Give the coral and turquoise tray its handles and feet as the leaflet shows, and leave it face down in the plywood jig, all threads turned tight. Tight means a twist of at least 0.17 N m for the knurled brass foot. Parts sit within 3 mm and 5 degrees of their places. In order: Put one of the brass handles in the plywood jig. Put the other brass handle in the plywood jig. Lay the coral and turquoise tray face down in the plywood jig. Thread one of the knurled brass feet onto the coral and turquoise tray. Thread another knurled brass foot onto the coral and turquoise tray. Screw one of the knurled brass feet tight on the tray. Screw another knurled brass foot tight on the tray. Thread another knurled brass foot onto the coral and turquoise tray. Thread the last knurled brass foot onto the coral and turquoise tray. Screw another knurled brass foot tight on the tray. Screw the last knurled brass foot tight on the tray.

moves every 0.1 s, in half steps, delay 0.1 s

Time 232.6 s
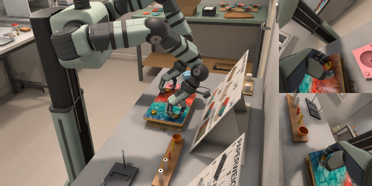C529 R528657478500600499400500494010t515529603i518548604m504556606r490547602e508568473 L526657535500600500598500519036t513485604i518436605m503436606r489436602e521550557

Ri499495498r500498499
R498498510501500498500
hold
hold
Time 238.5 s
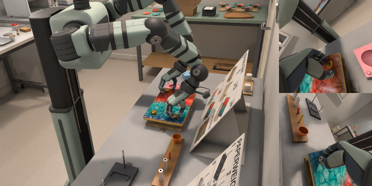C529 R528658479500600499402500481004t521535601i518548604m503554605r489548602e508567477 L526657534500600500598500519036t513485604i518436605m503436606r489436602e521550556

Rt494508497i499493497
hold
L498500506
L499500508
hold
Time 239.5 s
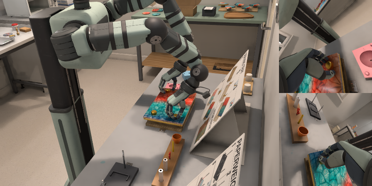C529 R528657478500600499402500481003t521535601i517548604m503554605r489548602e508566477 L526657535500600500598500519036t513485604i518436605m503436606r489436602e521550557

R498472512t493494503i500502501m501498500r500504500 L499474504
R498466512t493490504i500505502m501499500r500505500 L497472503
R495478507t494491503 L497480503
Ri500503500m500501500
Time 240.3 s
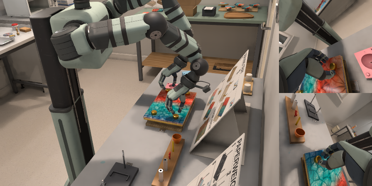C529 R528652480500600500402500481014t512526605i517553605m503553605r489553602e508562476 L526652535499600500598500519036t513485604i518436605m503436606r489436602e520546558

L496498499
R496498500
hold
hold
Rt500499499i500501500m500501500r500502500 Lt500502500i500498500m500498499r500498500
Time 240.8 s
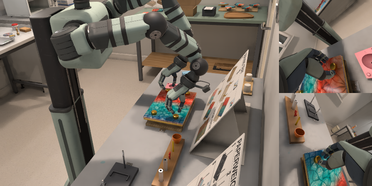C529 R528652480500600500402500481014t512526605i517553605m503553605r489553602e508562476 L526652535500600500598500519036t513485604i518436605m503436606r489436602e519546557

Rt500495499i500505500m500505500r500505500 Lt500504500i500496500m500496499r500496500
Rt500492500i500508500m500508500r500508500 Li500496500
Rt500489500i500511500m500511500r500510500 Lm500497500
Rt500489500i500511500m500511500r500511500
Rm500508500
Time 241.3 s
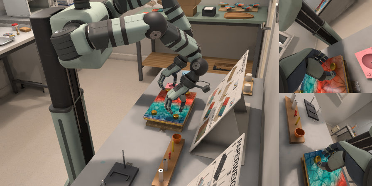C529 R528652480500600500402500481032t512517604i517562605m503562605r489562602e508562476 L526652535500600500598500519044t513489604i518433605m503432605r489432602e520546557

Rt500495500
hold
hold
hold
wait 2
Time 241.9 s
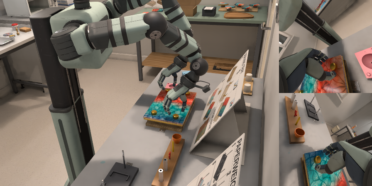C529 R528652480500600500402500481045t512510604i518568605m503568605r489568602e508562476 L526652535500600500598500519044t513489604i518432605m503432605r489432602e520546557

R496494500 L498494499
R496474500500496500500 L498476499500496500500
R496454499500488500500e492458516 L498456499500488500500
R496450500500464500500 L496450500501462498500
R496454500500438500500 L496454500501436498500
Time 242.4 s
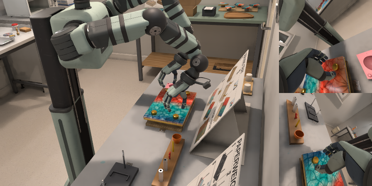C529 R528646480500600500404500473045t512510604i517568605m503568605r489568602e506554479 L526646535500600500596500527044t513489604i518432605m503432605r489432602e518539563

R496458500500424500500 L499460504500426500500
R496462499500422500500 L500462504500424500500
R496470494500424500500 L502470505500422500500
R492478486500424500500e480460507 L502478507500422500500
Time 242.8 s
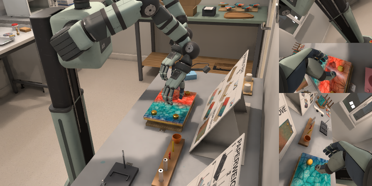C529 R528637480500600500433500426045t512510604i517568605m503568605r489568602e500541487 L526637536500600500567500574044t513489604i518432605m503432605r489432602e515531579

R491482484500424500500e485464490 L502482511502424501500
R493484485500424500500e481460488 L505482510502424501500
R493484485500424500500 L505484510500424500500
R490484486500424500500 L503484514500424500500
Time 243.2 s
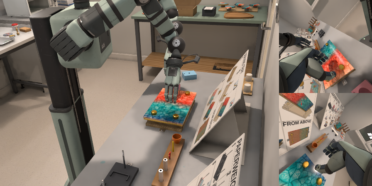C529 R527633477500600500486500401045t512510604i517568605m503568605r489568602e495532485 L527633538500600500514500599044t513489604i518432605m503432605r489432602e510526591

R488480481501430498500 L506480519500430500500
R485474471503440499500 L509474527503438499500
R477462448502464501500 L519460546503464499500
R471454436500488500500e456452451 L527452559500488500500
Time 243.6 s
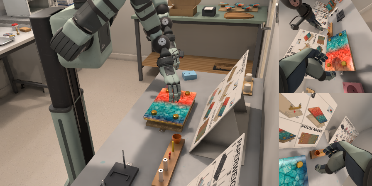C529 R524628472500600500534500406045t512510604i517568605m503568605r489568602e488521478 L529629544500600500466500594044t513489604i518432605m503432605r489432602e502520598

R478468455e469470473 L518468543
Re489490494
hold
hold
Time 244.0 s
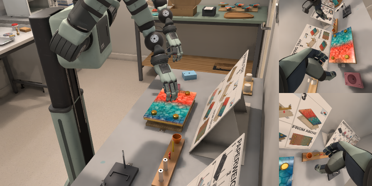C529 R521623464500600500536500407045t512510604i517568605m503568605r489568602e484517475 L532623551500600499464500593044t513489604i518432605m503432605r489432602e497518602

hold
hold
R496498499 L494496498
R499498497
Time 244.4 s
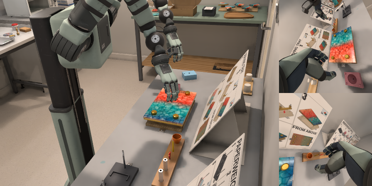C529 R521623464500600500536500407045t512510604i517568605m503568605r489568602e484517475 L532623551500600500464500593044t513489604i518432605m503432605r489432602e497518602

hold
hold
hold
R496500499
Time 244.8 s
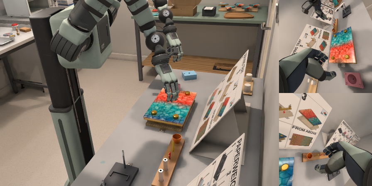C529 R521623464500600500536500407045t512510604i517568605m503568605r489568602e484517474 L532623551500600500464500593044t513489604i518432605m503432605r489432602e497518602

hold
hold
hold
hold
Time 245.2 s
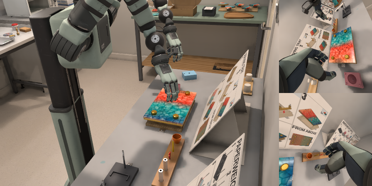C529 R521623464500600500536500407045t512510604i517568605m503568605r489568602e484517474 L532623551500600500464500593044t513489604i518432605m503432605r489432602e497518602

hold
hold
hold
hold
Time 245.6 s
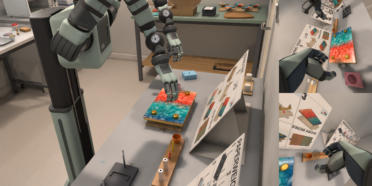C529 R521623464500600500536500407045t512510604i517568605m503568605r489568602e484517474 L532623551500600500464500593044t513489604i518432605m503432605r489432602e497518602

hold
hold
hold
hold
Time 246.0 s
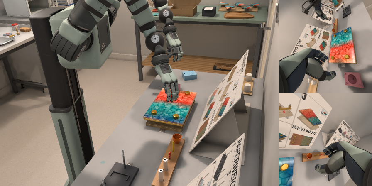C529 R521623464500600500536500407045t512510604i517568605m503568605r489568602e484517474 L532623551500600500464500593044t513489604i518432605m503432605r489432602e497518602

done
